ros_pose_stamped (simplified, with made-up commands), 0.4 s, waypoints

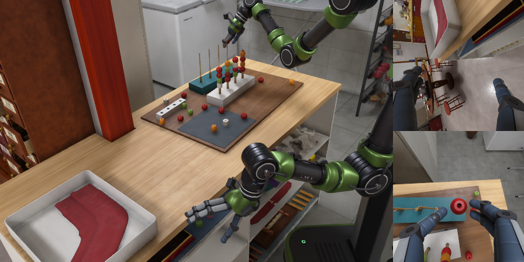R 456 -750 200, 28 -43 -86, -67 -73 14, 41, tips 0 -30 146, 12 28 147, -12 28 146. L 593 352 103, 78 20 -60, -58 -15 -80, 126, tips 0 75 145, 12 -74 147, -12 -74 147. Base. Camera 581 1011 861, 3 -83 -56, -100 0 -6
right_pose: {position: {x: 0.4557, y: -0.7503, z: 0.2002}, orientation: {x: 0.903, y: -0.336, z: 0.216, w: 0.157}}
right_gripper: {position: 0.0409}
right_thumb: {thumb_x: 0.0000, thumb_y: -0.0296, thumb_z: 0.1458}
right_index: {index_x: 0.0115, index_y: 0.0285, index_z: 0.1469}
right_middle: {middle_x: -0.0115, middle_y: 0.0283, middle_z: 0.1465}
left_pose: {position: {x: 0.5927, y: 0.3518, z: 0.1031}, orientation: {x: -0.706, y: 0.548, z: -0.276, w: 0.354}}
left_gripper: {position: 0.1261}
left_thumb: {thumb_x: 0.0000, thumb_y: 0.0752, thumb_z: 0.1454}
left_index: {index_x: 0.0115, index_y: -0.0741, index_z: 0.1465}
left_middle: {middle_x: -0.0115, middle_y: -0.0741, middle_z: 0.1465}
base: {forward: 0.0000, left: 0.0000, turn_left: 0.000}

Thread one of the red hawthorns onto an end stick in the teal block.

right_pose: {position: {x: 0.4590, y: -0.7535, z: 0.2425}, orientation: {x: 0.904, y: -0.336, z: 0.215, w: 0.157}}
right_gripper: {position: 0.0410}
right_thumb: {thumb_x: 0.0000, thumb_y: -0.0297, thumb_z: 0.1458}
right_index: {index_x: 0.0115, index_y: 0.0286, index_z: 0.1468}
right_middle: {middle_x: -0.0115, middle_y: 0.0285, middle_z: 0.1463}
left_pose: {position: {x: 0.5925, y: 0.3520, z: 0.1031}, orientation: {x: -0.706, y: 0.548, z: -0.276, w: 0.354}}
